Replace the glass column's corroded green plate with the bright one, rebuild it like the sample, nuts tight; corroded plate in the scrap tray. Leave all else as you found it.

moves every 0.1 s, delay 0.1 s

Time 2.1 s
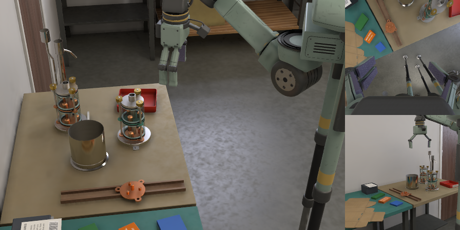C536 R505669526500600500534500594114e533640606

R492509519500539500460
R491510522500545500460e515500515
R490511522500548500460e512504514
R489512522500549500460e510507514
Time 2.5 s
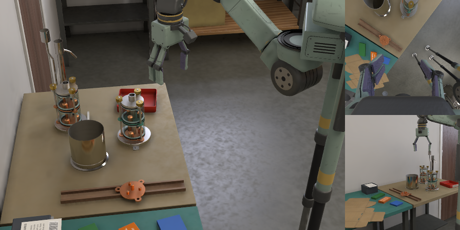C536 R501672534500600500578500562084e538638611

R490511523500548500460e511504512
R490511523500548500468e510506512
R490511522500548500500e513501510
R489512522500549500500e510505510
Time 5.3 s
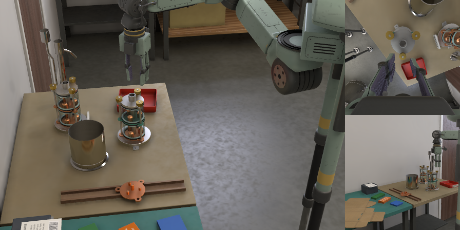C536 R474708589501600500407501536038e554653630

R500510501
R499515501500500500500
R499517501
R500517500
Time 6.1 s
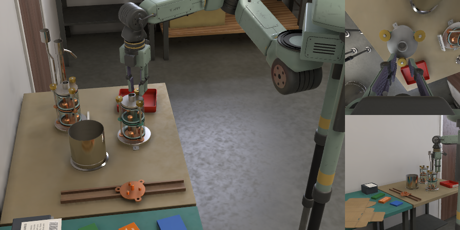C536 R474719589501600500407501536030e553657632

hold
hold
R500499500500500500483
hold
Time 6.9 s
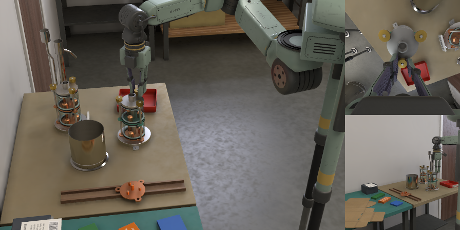C536 R474720589501600500407501536021e553658632

hold
R500500500500500500490
hold
hold
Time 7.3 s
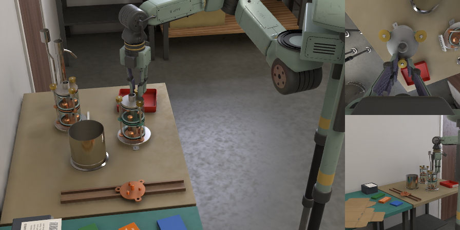C536 R474720589501600500407501536021e553658632

hold
hold
R500500500500489500500
R500500500500476500500
R500500500500463500500
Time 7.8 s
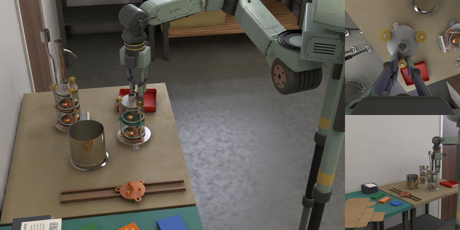C536 R474720589501600500403501525021e553659632

R500500500500454500500
R500500500499450500500
R499500500499451500500
R499500500500450500500
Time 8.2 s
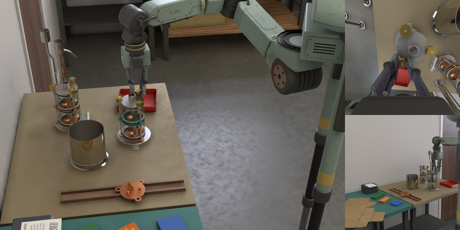C536 R474720589501600500409501459020e553663633

R499500500500452501500e499513503
R499500500500459501500
R499500500500470501500
R499500499500481501500
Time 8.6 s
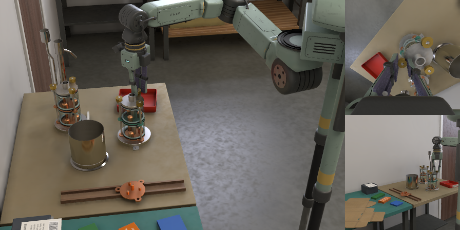C536 R474720589501600500448501415020e552667634

R499500499499491501510
R499500499499497500505
hold
hold
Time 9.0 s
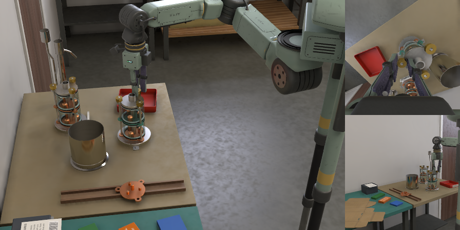C536 R474720589501600499465500407026e552668634

R501500500
R508500500
R515500498
R513499494
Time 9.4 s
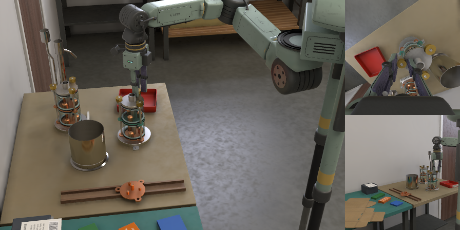C536 R475720589501600499464500407026e553668634

R506499492
R492500497500500500500
R480501505
R473501508
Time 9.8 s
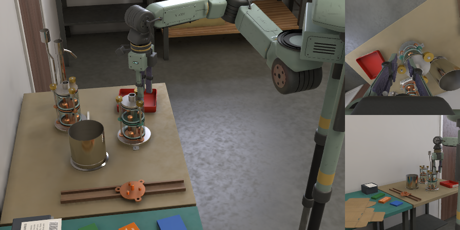C536 R478720587501600500464500407026e554667635

R475501509
R488500507
R503500503
R513500500
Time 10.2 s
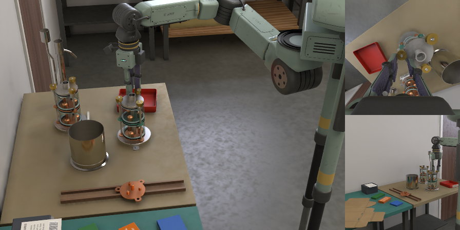C536 R469720591501600500464500407026e549668632

R516500496
R517500494
R516500493
R513500492
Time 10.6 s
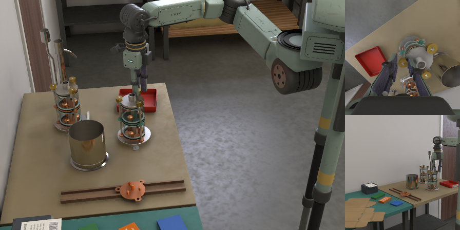C536 R476720589500600500464500407026e555667635

R506500491
R493500497
R481500506
R474500509
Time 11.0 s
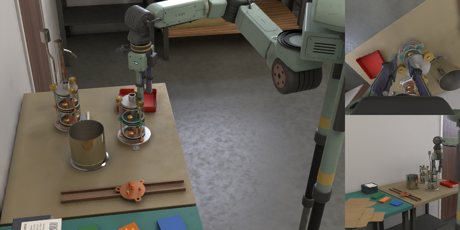C536 R477720588501600500464500407026e553667634

R475500508
R487500507
R502500503
R513500500e510505506
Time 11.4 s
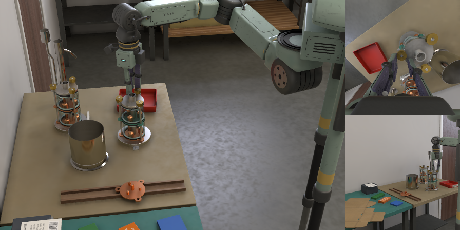C536 R469720591501600500464500407026e549667632

R516500496e511503506
R517501494
R517500493
R513500492
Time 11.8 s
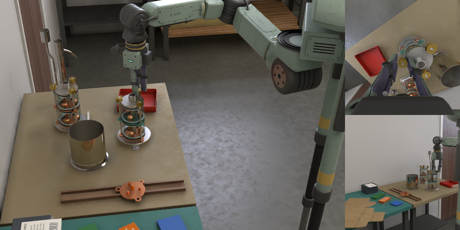C536 R476720589500600500464500407026e553668635

R506500491
R492500498
R480500506
R473500508
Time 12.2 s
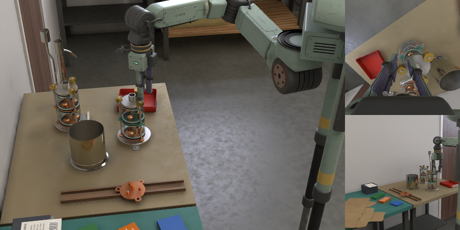C536 R478720587500600500464500407026e554667635

R475500509
R488500507
R503500503
R512500500
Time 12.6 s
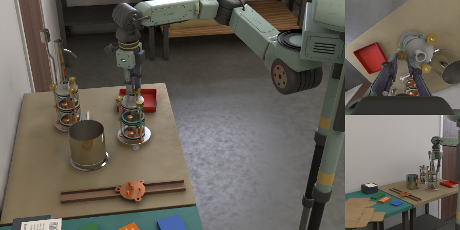C536 R469720591501600500464500407026e549668632

R516500496
R517500494
R516500493
R513500492
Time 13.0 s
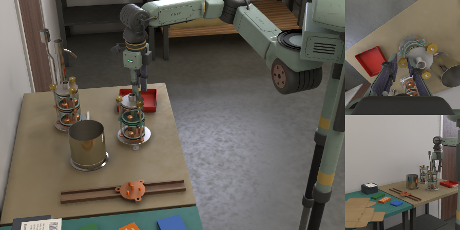C536 R475720589500600499464499407026e553667635

R506500492
R492500498
R480500505
R474500508
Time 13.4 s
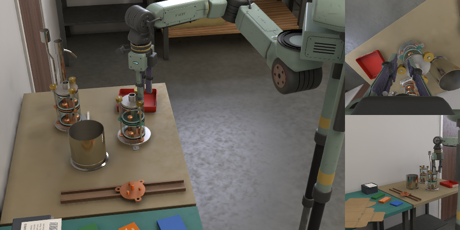C536 R477720588501600500464500407026e552667634

R475501509
R488501507
R502500503
R512500500
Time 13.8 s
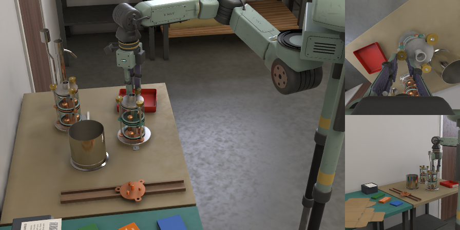C536 R470720591501600500464500407026e549667632

R516500496
R517500493e510502505
R517500493e510502505
R512500492e504502502
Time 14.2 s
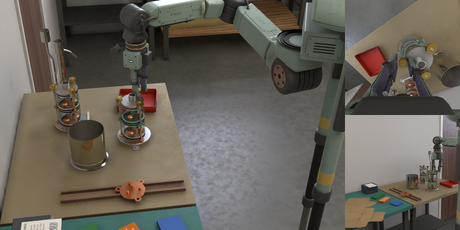C536 R476720589500600500464500407026e554667635

R505500492e500500500
R493500498
R481500505
R473500508
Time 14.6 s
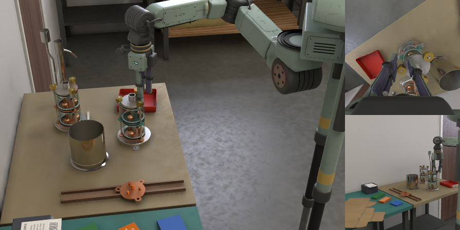C536 R478720587500600500464500407026e554668635

R475500509
R488500507
R502500503
R511500498
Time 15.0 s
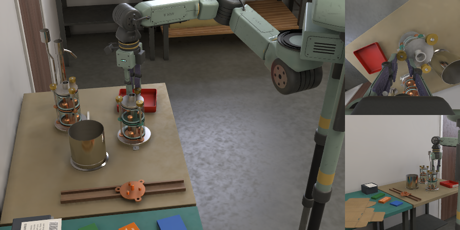C536 R470720590501600500464500407026e549668632

R514500494
R509500494
R503500498
hold
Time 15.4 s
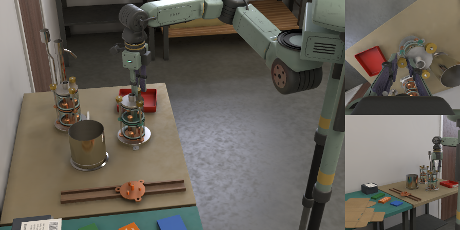C536 R474720589500600500464500407026e552668634

hold
R508500499
R515500497
R513500493
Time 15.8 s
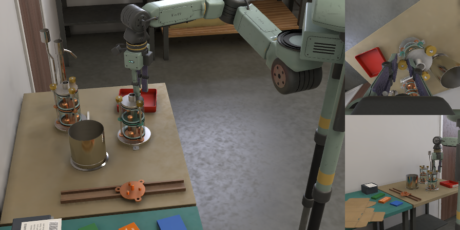C536 R478720588500600500464500407026e555667635

R506500492
R492500498
R480500506
R473500508
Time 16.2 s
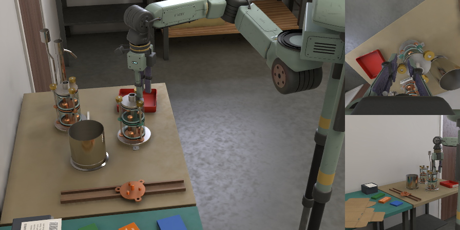C536 R477720588500600500464500407026e554667635

R475500509
R488500507
R503501503
R512500498
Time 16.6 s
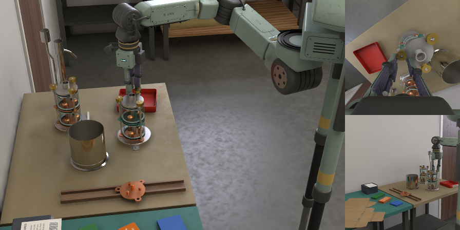C536 R470720591501600500464500407026e550667633

R514500494
R509500494
hold
hold
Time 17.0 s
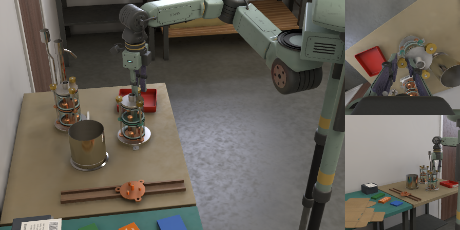C536 R474720589500600500464500407026e552667634

hold
R508500499
R515500497
R513500493
R506500492
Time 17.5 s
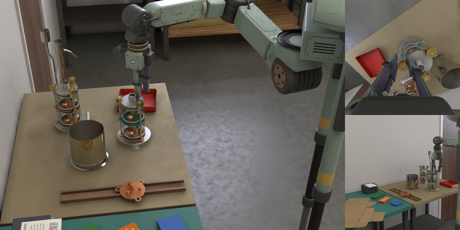C536 R478720588500600500464500407026e555667635

R492500498
R480500505
R473500509
R475500509
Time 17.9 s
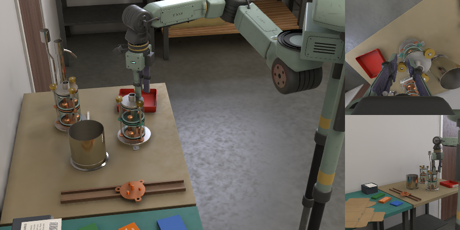C536 R474720589501600500464500407026e551667633

R489500507
R503500503e504504503
R512500498
R513500494500501500500
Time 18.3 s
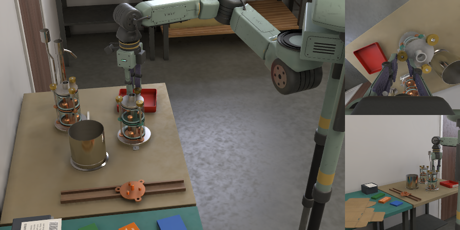C536 R470720591501600500464500407026e550668633

R508498494500507500500
R503497498500514500492
R500497500500512500500
R500498500500505500500
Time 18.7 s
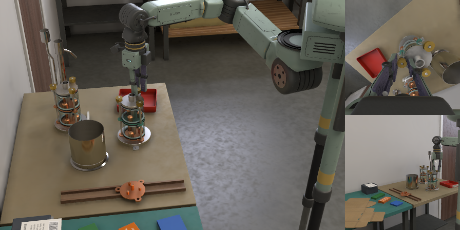C536 R474719589500600500454500411024e552667634

R500499499500492500500
R500500499500478500500
R500500499500464500495
R500500499500456500500
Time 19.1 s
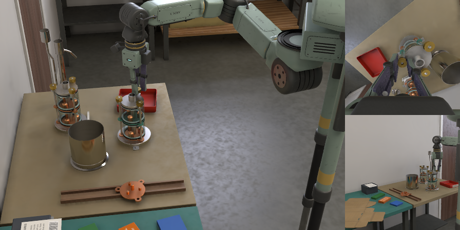C536 R474719589500600500464500407021e552667634

R500500500500452500500
R500500500500451500500
R500500500500451500500
R500500500500450500500e498512501
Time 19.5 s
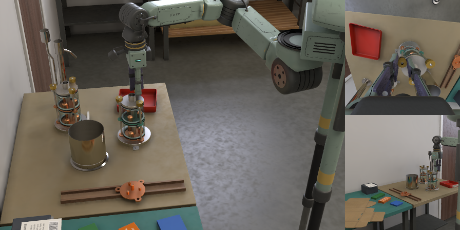C536 R474719589500600500541500409021e551671634

R500499500500451500500e498506500
R500499500500452500500e501492499
R500498500500460500500
R500498500500470500500
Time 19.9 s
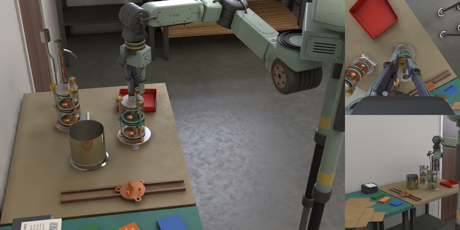C536 R474718589500600500587500452021e551671634

R500499500499482500500
R500499500500491500500
R500499500500497500500
R500500500500499500500
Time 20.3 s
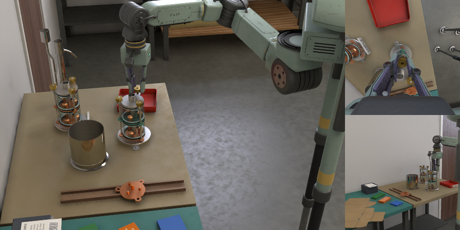C536 R474718589500600500598500480021e551671634

hold
hold
R500494500
R501489500
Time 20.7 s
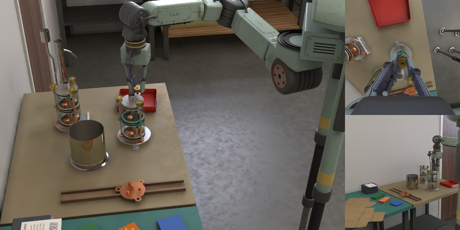C536 R474718589500600500598500481021e551671634

R505486503
R511486508500501500500e513482502
R522490516e529478507
R532496523500502500500
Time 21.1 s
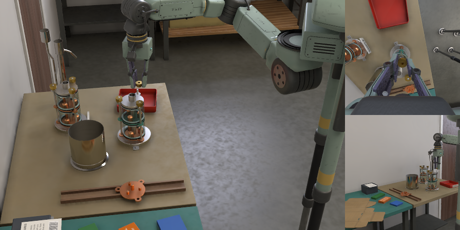C536 R477713591500600500598500481021e554667635

R534506525
R530516522500502499500
R523532517500502499500
R518545513500502499500
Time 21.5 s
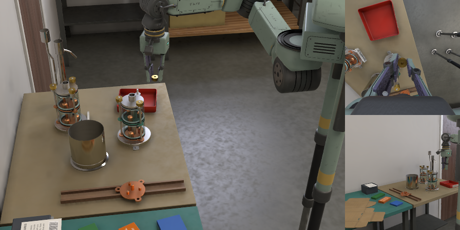C536 R490715601500600500598500478021e570666640

R511551508500503499500
R508553505500503500500
R504552503
R503550502500501501500
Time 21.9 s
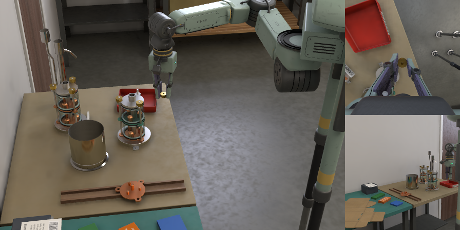C536 R496739605501600500597499474021e577679644

R502541501500501500500
R501530500500501500500
R500520500
R500512500
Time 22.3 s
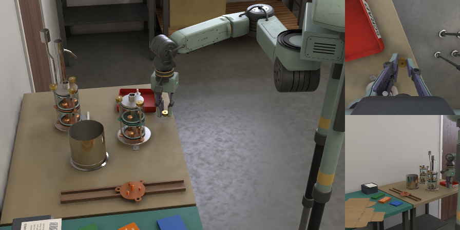C536 R496755606501600500596499473021e578686644

R500505500
hold
hold
R500502500500500500510
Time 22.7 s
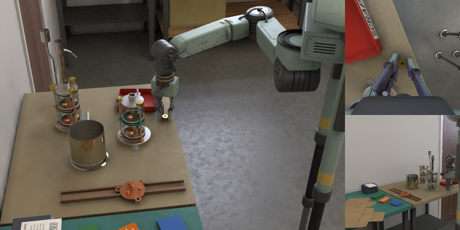C536 R496757606500600500596500473021e578686644

hold
hold
hold
R500497500
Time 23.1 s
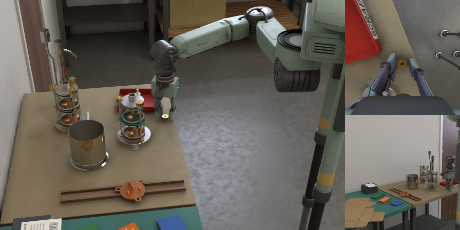C536 R496758606500600500596500473031e578687644

R500491500
R500484500
R500480500
R499477500500502500500
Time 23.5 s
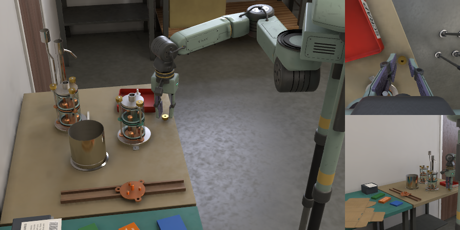C536 R496752606500600500596500473031e578684644

R499476500500506500500
R499471499500511500500
R499461499500516500500
R497453498500520499500e495477497
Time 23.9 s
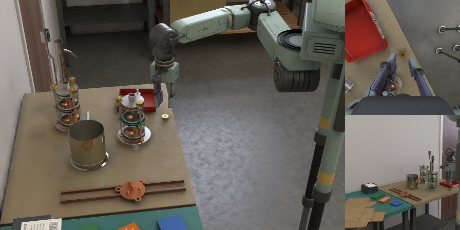C536 R496738605500600500591500458031e578676644

R494450496500522499500e492476496
R489452492500523500500
R484455488500524500500
R477466484500524500500
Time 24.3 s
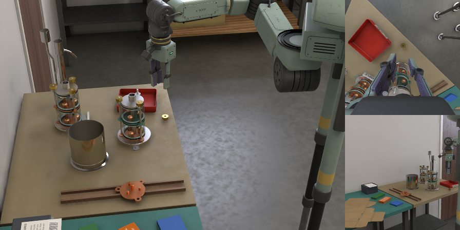C536 R493719603500600500574500433031e575668642

R471480479500521500500
R466493475500519500500
R461499471500519500500
R458500469500520500500
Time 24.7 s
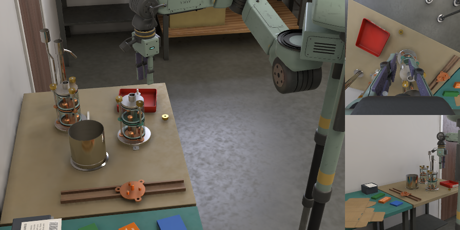C536 R477711591501600500546500411031e556659634

R458501469500520501500
R464503473500518501500
R472506479500515501500
R483511487500510501500
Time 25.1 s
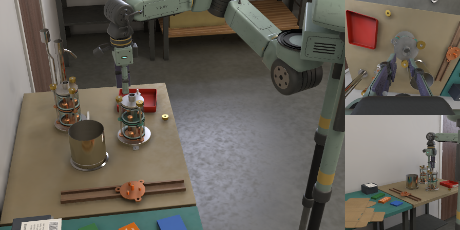C536 R462713579501600500521500402031e540657623

R493515495500505501500
R498516499
R500514501
R500510501500500500482
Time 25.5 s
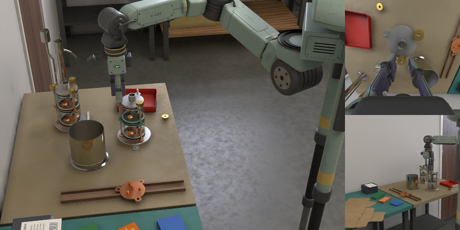C536 R460719577500600500516500401031e538660623

hold
hold
hold
hold
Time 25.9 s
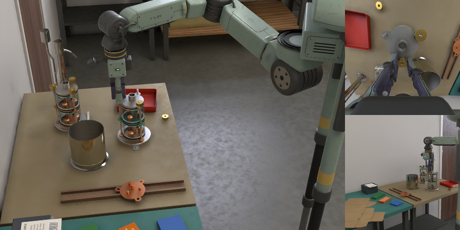C536 R460720578500600500516500401021e538660623

hold
hold
hold
R500499499500500500490
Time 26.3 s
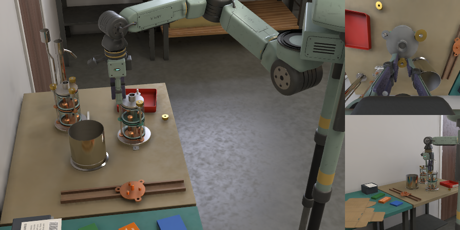C536 R460720578500600500516500401021e538660623

hold
hold
hold
hold
R501499499500489500500
